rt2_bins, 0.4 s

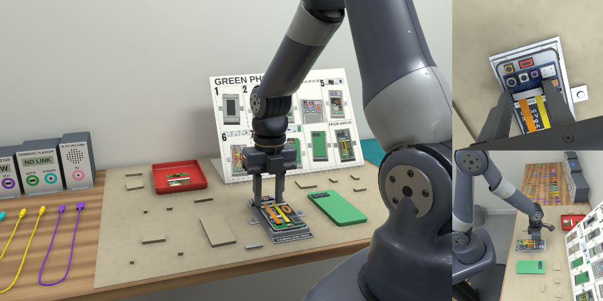R 423 -83 34, 0 1 -100, -45 -89 -1, 39. Base. Camera -87 488 427, 71 -62 -34, -67 -74 -3

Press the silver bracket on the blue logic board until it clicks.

0 127 128 133 128 128 128 139 128 128 128
